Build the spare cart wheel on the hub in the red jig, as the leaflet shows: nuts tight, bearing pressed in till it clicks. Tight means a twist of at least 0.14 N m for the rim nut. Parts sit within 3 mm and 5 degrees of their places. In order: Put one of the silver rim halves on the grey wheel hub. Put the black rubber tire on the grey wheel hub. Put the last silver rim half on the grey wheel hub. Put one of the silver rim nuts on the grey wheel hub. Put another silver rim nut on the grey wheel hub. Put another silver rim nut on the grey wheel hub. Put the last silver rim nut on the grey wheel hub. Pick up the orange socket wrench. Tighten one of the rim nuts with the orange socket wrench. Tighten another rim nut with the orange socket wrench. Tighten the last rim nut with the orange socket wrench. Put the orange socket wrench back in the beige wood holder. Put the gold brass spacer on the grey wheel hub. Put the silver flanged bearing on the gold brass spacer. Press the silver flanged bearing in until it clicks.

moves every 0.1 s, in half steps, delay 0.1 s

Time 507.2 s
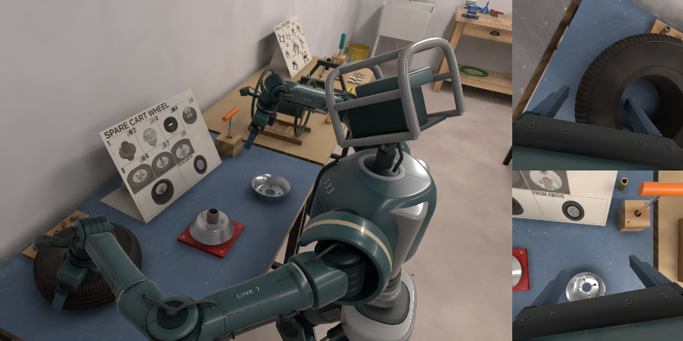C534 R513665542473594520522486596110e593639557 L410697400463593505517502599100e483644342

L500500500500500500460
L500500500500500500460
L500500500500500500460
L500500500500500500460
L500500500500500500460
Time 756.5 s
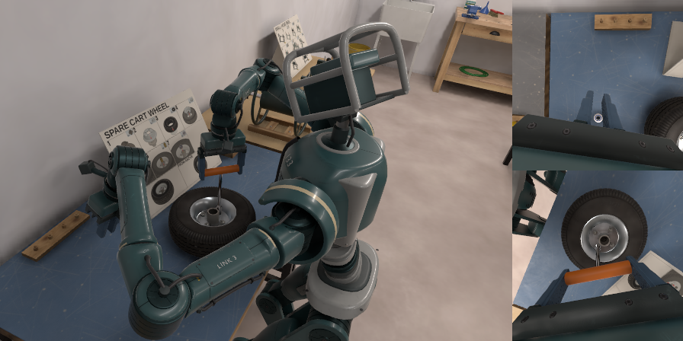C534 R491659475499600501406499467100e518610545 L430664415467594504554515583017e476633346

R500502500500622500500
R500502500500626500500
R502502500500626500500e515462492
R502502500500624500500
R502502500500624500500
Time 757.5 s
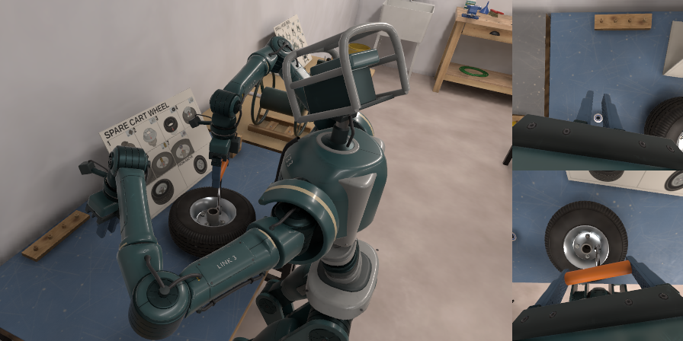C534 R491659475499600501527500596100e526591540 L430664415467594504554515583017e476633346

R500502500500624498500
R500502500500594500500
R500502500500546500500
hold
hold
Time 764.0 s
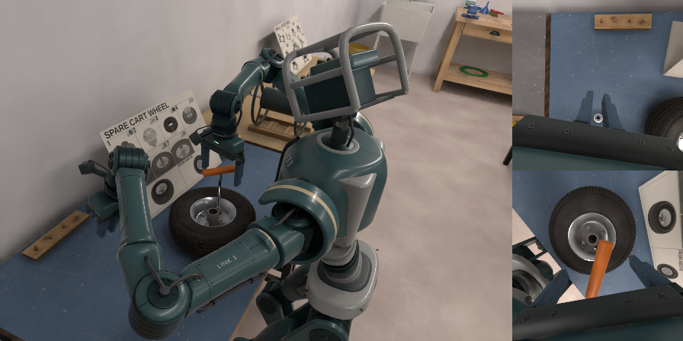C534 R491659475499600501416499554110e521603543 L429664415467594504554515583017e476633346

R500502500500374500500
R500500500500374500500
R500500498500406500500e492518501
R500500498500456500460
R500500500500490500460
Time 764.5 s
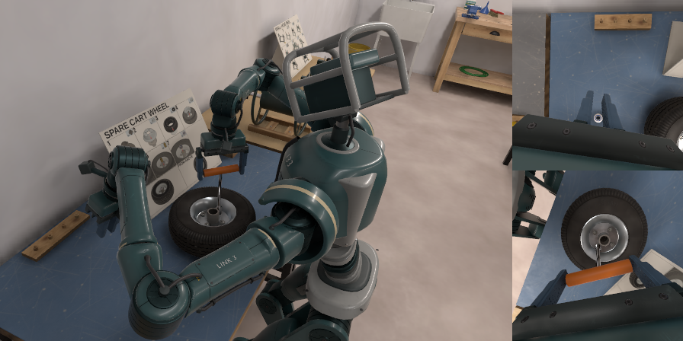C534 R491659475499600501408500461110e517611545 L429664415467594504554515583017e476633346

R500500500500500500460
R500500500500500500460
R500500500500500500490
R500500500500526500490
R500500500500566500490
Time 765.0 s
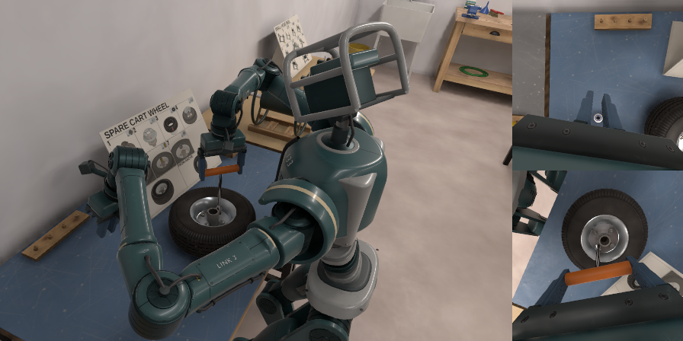C534 R491659475499600501408500461100e517611545 L430664415467594504554515583017e476633346

R500500500500594500500
R500500500500602500500
R500500502500604500500
R500500502500602500500e514468495
R500502502500602500500
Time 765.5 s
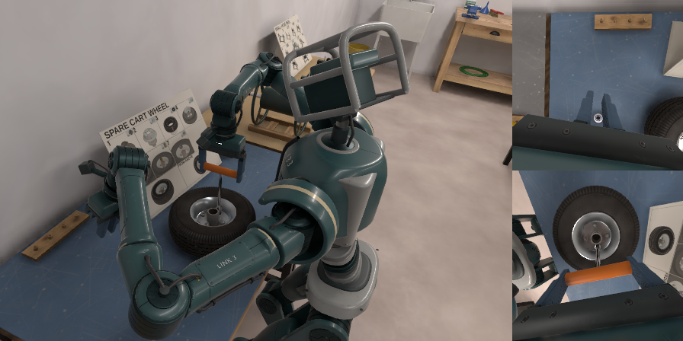C534 R491659475499600501409499542100e519606544 L429664415467594504554515583017e476633346

R500502500502604500500
R500502500502602500500
R500502500500602500500
R502502502500580500500e513472491
R502502500500546500500
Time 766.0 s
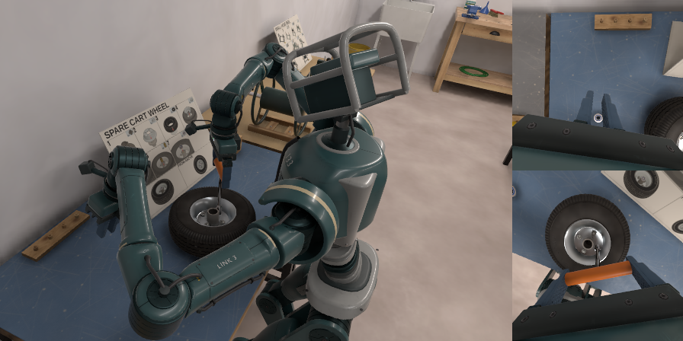C534 R491659475499600501478499598100e523598542 L430664415467594504554515583017e476633346

R500502500502522498500
R500502500502514498500
R500502502500514498500
R502502502500514500500
R502502500500514500500
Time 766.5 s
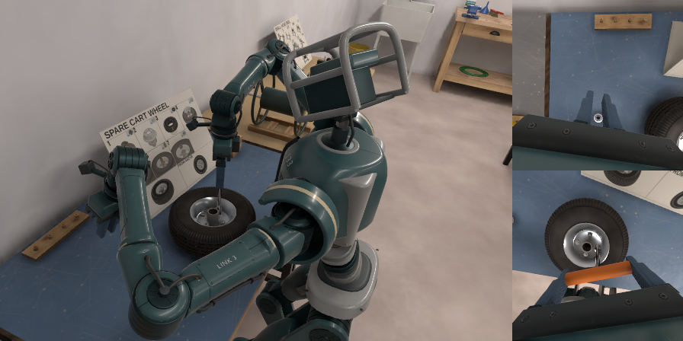C534 R491659475499600501499499600100e524595541 L430664415467594504554515583017e476633346

R502502500502514498500
R500502500502514498500
R500502500500514498500
R502502500500514500500
R502502500500514500500
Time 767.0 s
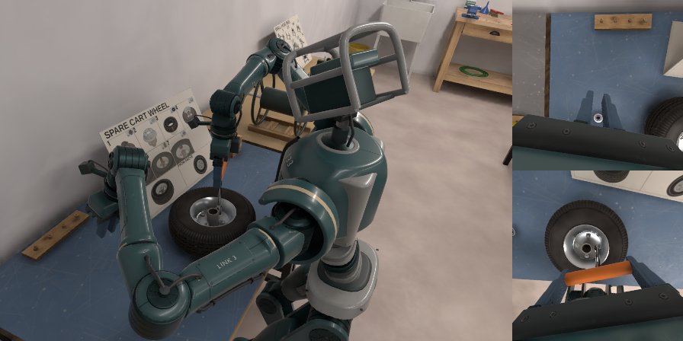C534 R491659475499600501512499599100e525594541 L430664415467594504554515583017e476633346

R502502500500514498500
R500502500500514498500
R502502500500512498500
R502502500500508498500
R502502500500506498500
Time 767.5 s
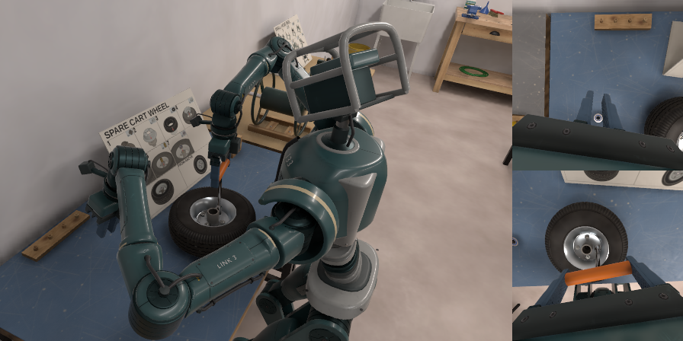C534 R491659475499600501523500597100e525593541 L430664415467594504554515583017e476633346

hold
R502502500500506498500
hold
R502502500500506498500
hold
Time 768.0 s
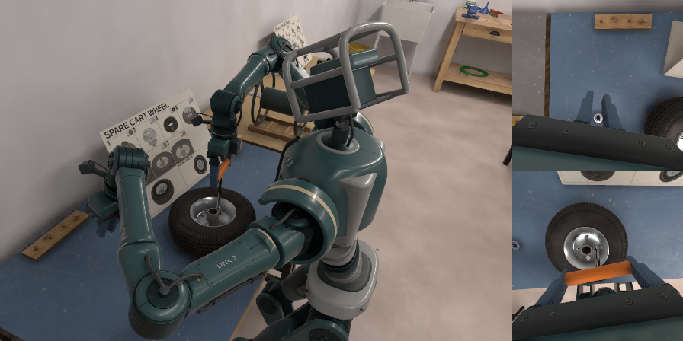C534 R491659475499600501527500596100e525592540 L429664415467594504554515583017e476633346

R502502500500506498500
R500500500500498500500
hold
hold
hold
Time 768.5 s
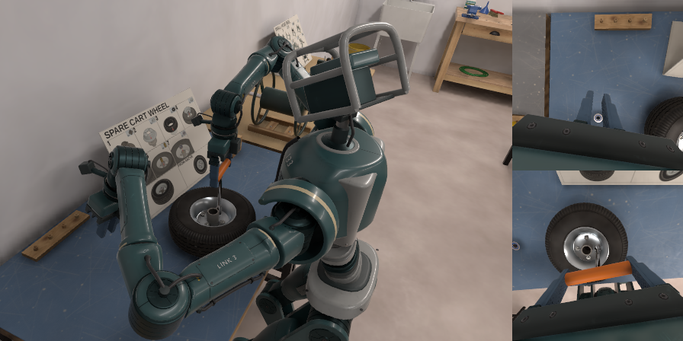C534 R491659475499600501528500596100e526592541 L430664415467594504554515583017e476633346

hold
R500500500500506500500
R500500500500512500500
hold
hold
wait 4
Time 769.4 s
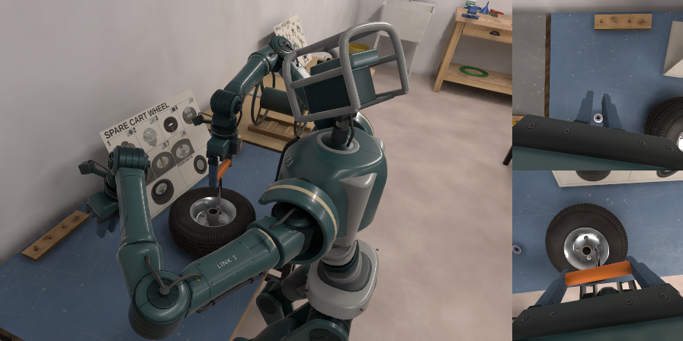C534 R491659475499600501532500595100e526592540 L430664415467594504554515583017e476633346

hold
R500500500500498500500
R500498500500494500500
R500488500500490500500
R500478500500488500500
R500466504500490500500
R499456512500492500500
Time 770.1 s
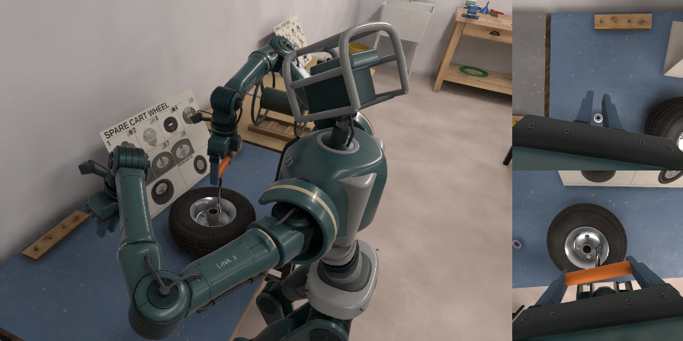C534 R491656475499600501525500597100e526592541 L429664415467594504554515583017e476633346

R499456532500498500500
R502466554
R502480578500504500500
R500490597500504500500
R501496608500506500500
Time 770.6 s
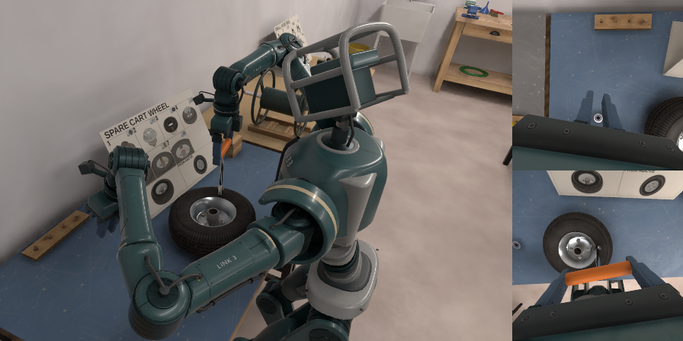C534 R492648488498600500525500597100e533591548 L429664415467594504554515583017e476633346

R501498612502506498500
R501500612502506498500e560524558
R501500612500506500500e559524550
R499498613500506500500e559526546
R501498612502506500500e552528539
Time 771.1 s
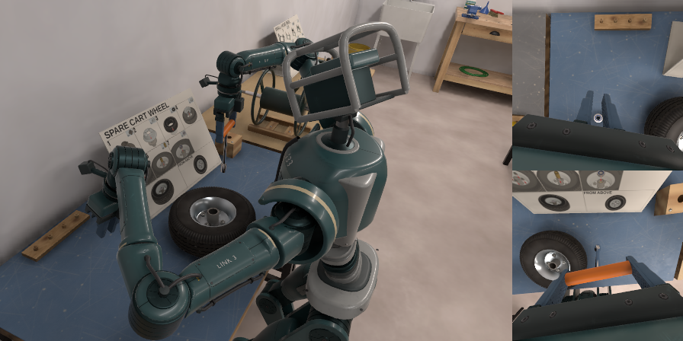C534 R492648517499600500530501595100e548598564 L429664415467594504554515583017e476633345

R499500613502506500500e550528533
R501500612502506500500e545526528
R501498612500506500500e541526524
R499498613500504500500e534522519
R499498613502504500500
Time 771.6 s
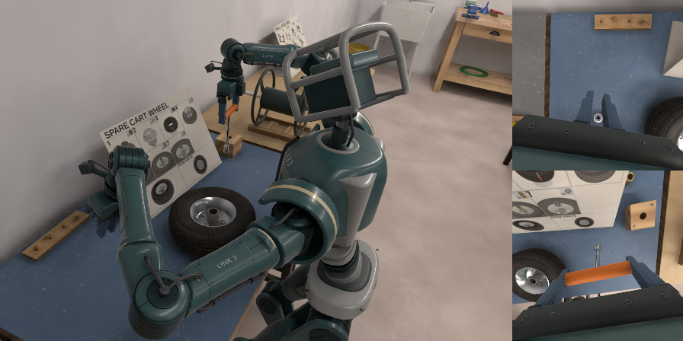C534 R493648546500600500535501594100e561606573 L430664415467594504554515583017e476633345

R499498611502506500500
R501498612502506500500
R501500608500506500500
R500506600500506500500
R499512587
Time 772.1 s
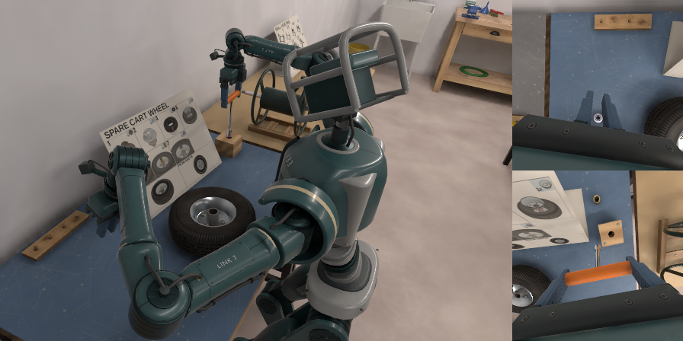C534 R493648575500600499539501592100e566611576 L430664415467594504554515583017e476633346

R500520562502502500500
R500522540502502500500
R498522520e500500500
R499516506
R498508498
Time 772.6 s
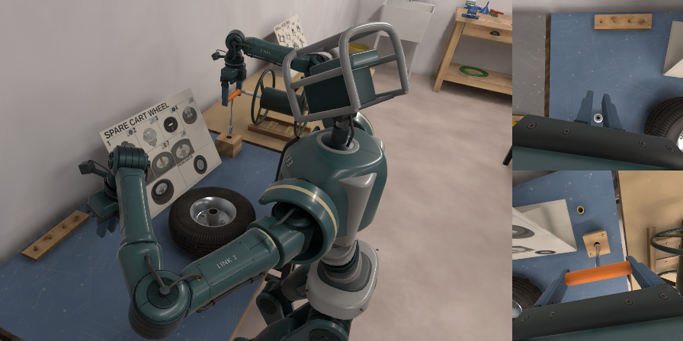C534 R493653588500600500541500591100e566613577 L429664415467594504554515583017e476633346

R500502498
hold
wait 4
R500502500
R500506498
R498508498
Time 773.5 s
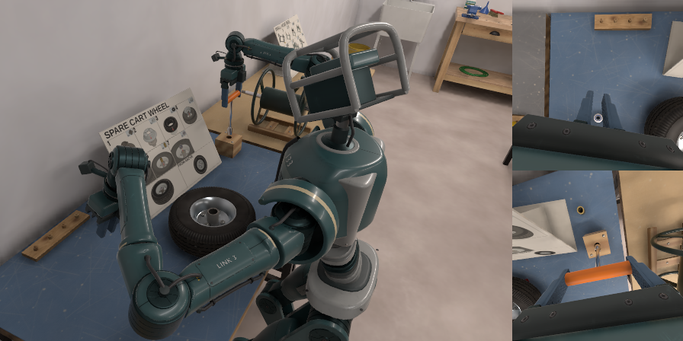C534 R493654587500600500541500591100e566613577 L429664415467594504554515583017e476633346

R498508500
R498508500
R500510498500498500500
R500510498
R500508500
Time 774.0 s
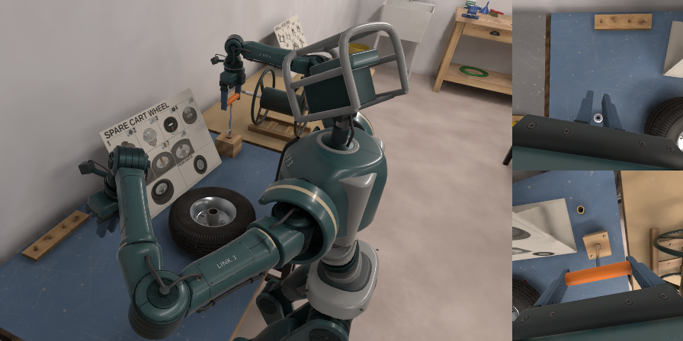C534 R493657587500600500540500592100e566614577 L429664415467594504554515583017e476633346

R500508500
R500508500
R500506500
hold
hold
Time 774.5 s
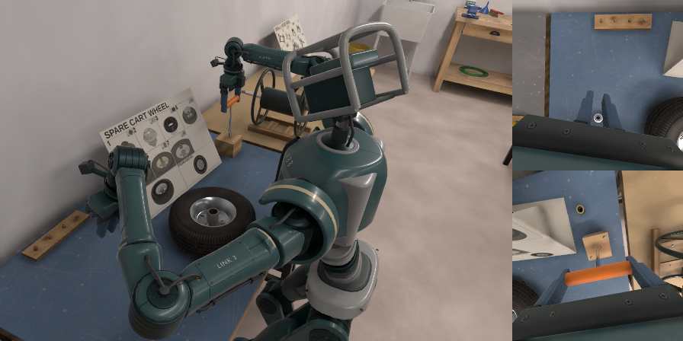C534 R493659587500600500540500592100e566615577 L429664415467594504554515583017e476633346

hold
R500508498
R500518498
R500532500
R500540500
R500544500
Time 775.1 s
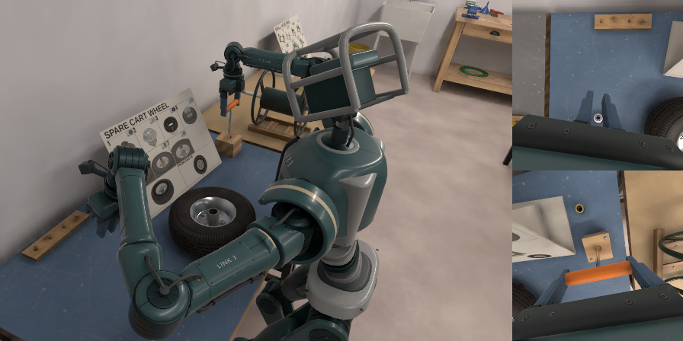C534 R493664587500600500540500592100e566616578 L429664415467594504554515583017e476633346

R500538500
R500526500
R500514500
hold
hold
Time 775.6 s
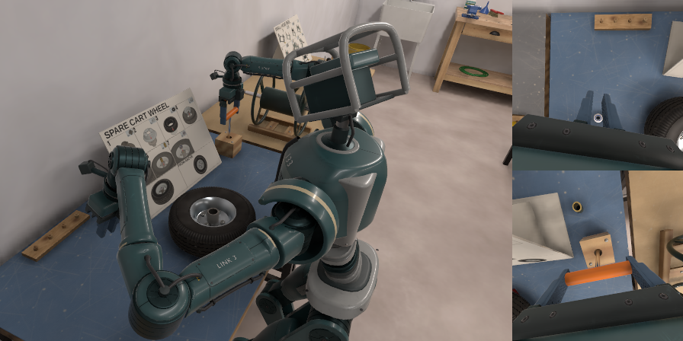C534 R493671587500600500540500592100e567619579 L430664415467594504554515583017e476633346

R500502500500500500510
hold
hold
hold
hold
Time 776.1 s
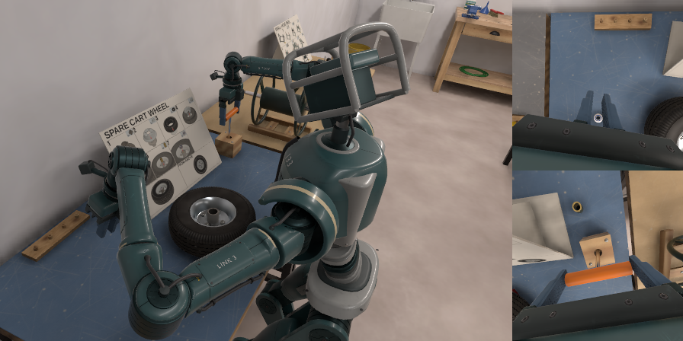C534 R493672587500600500540500592110e567620579 L430664415467594504554515583017e476633346

hold
hold
R500494500
R500484500
R500468500
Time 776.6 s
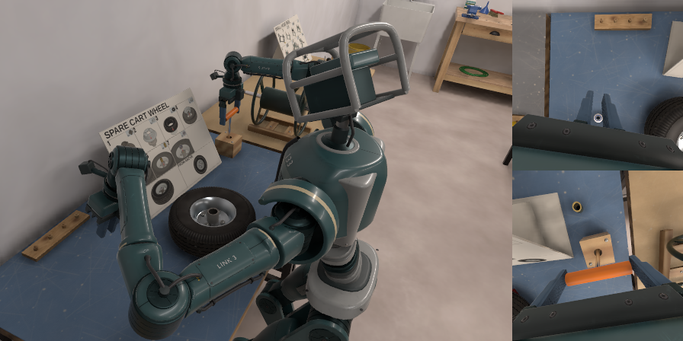C534 R493671587500600500540500592110e567620579 L429664415467594504554515583017e476633346

R500456502
R493446509498496502500
R486448516498490502500
R471460529498482504500
R458476541497474508490
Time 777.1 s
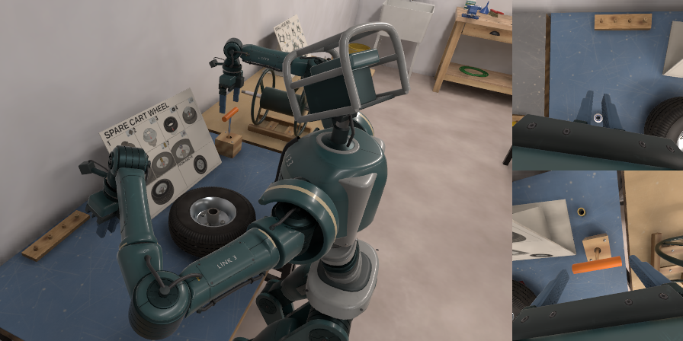C534 R491659589499600499536501593110e565616578 L430664415467594504554515583017e476633346

R450502543495466513500
R446524538495460515480
R448548521498458516500
R452562505500458516485e480524498
R457574490500460518500
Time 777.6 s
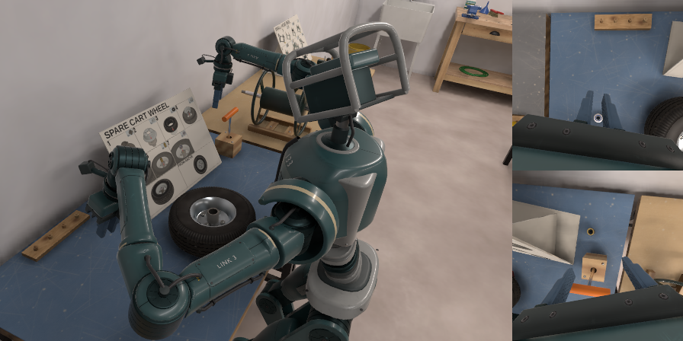C534 R478664598488599493503507600082e554618575 L429664415467594504554515583017e476633346

R460578484500462518487
R462580482502462518500
R462576482502464518486
R466570481502468516500
R472558485503472514487
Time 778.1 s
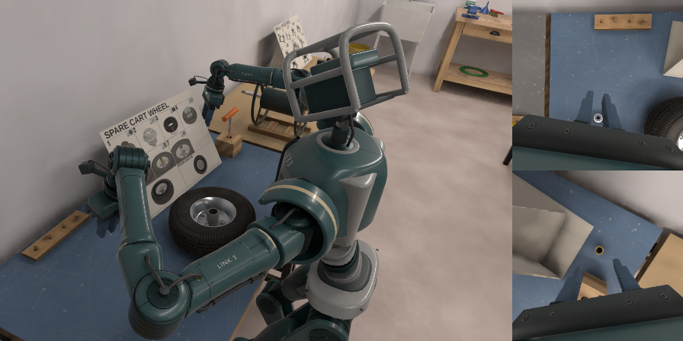C534 R467683594477597488468504595053e551627576 L430664415467594504554515583017e476633346

R481540490503480510500
R487526493501488506500
R494512497
hold
R500500500
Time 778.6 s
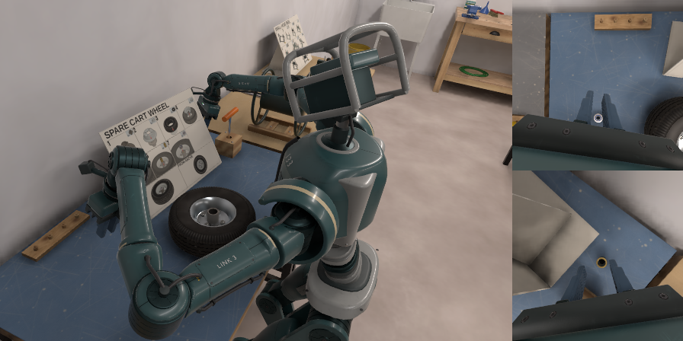C534 R463691592472595486456500590042e549633576 L429664415467594504554515583017e476633346

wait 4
R498506504
R497514506502498500500
R495528507
R495536507
R496540504
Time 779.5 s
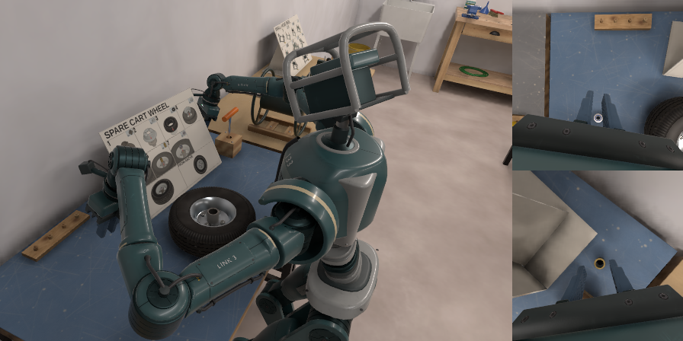C534 R463694593473595487456500590042e548634575 L430664415467594504554515583017e476633346

R498538502
R500528500
R500516500
R500506500
hold
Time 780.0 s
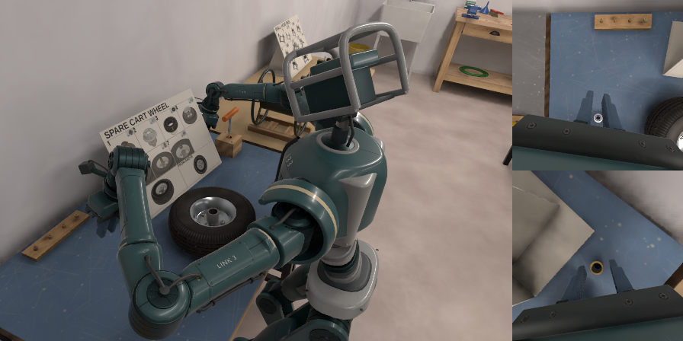C534 R462702594473595487456500590042e546638574 L430664415467594504554515583017e476633346

hold
R500500500500500500460
R500500500500500500460
R500500500500500500464
hold
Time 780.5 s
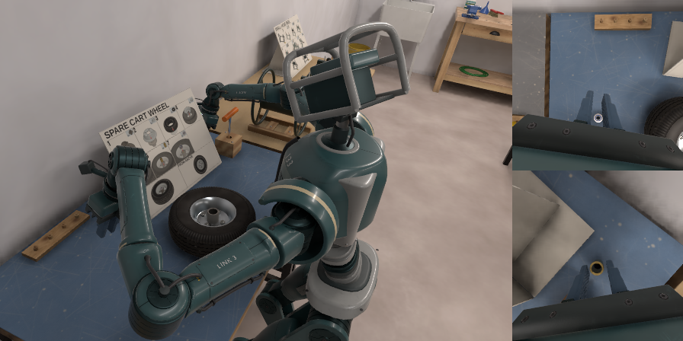C534 R462703594473595487456500590027e546638574 L430664415467594504554515583017e476633346

hold
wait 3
R500494500
R500484500
R502464502
R502446504
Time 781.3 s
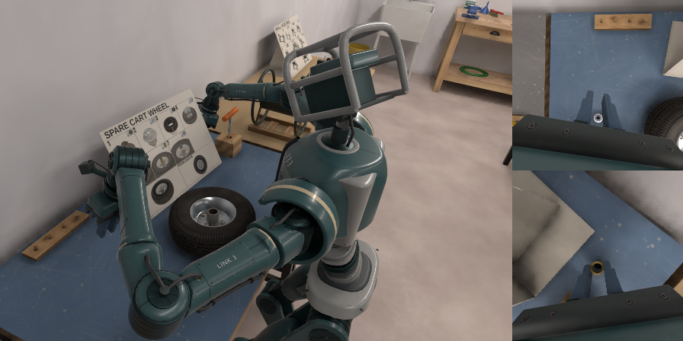C534 R462701594473595487456500590022e547638574 L429664415467594504554515583017e476633346

R505426508
R507410509
R515400507500502500500e515452505
R522398500
R535402490
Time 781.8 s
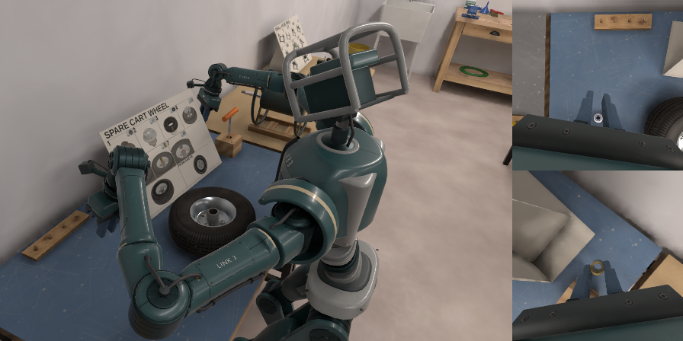C534 R464682595472595487456499590022e550629575 L429664415467594504554515583017e476633346

R546408479
R557414470500502500500
R564418461
R561428451
R554440440
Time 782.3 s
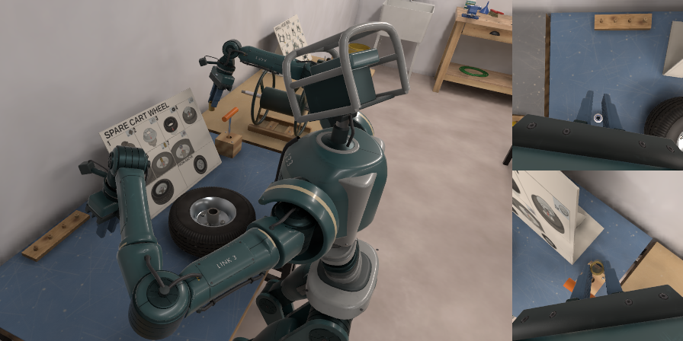C534 R477658589472595488458499591022e564620578 L430664415467594504554515583017e476633346

R541462425
R527484413500502498500e530492501
R514504400e514490499
R507516389
R504522383498500500500
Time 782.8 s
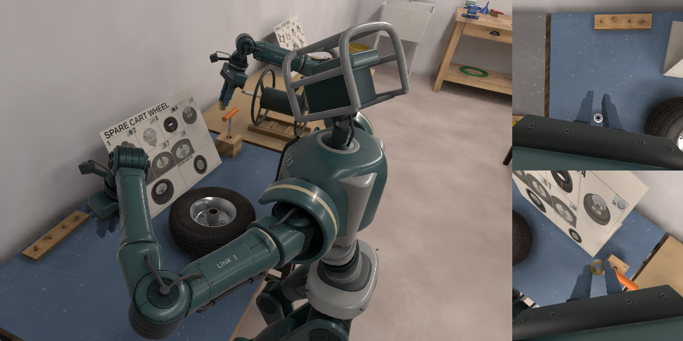C534 R486650569472595489459498591022e574618579 L430664415467594504554515583017e476633346

R504524383
R502522385498502500500
R502522385
R502524381e454476487
R504524383
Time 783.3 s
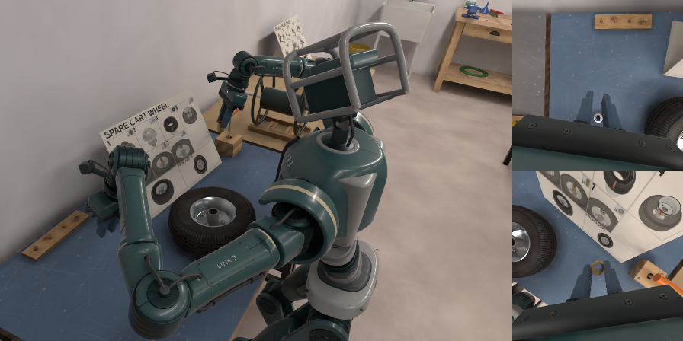C534 R487656539472595489460498592022e568616578 L430664415467594504554515583017e476633346

R504522383
R504522385500502500500
R504522383
R502522383e419468454
R502522383498500500500e418466444
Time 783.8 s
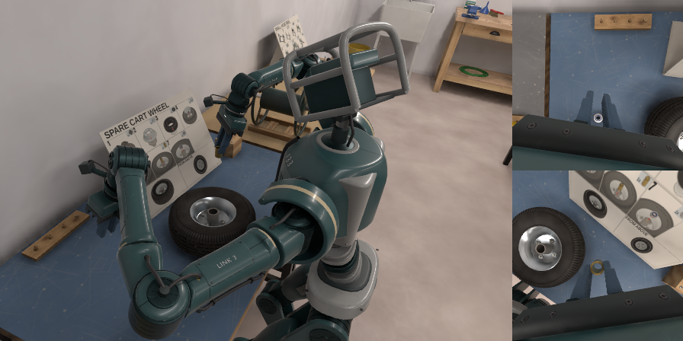C534 R488662509472595490461498592022e551609572 L429664415467594504554515583017e476633346

R502522385
R504522387498502500500
R503524391
R502530405
R502536425
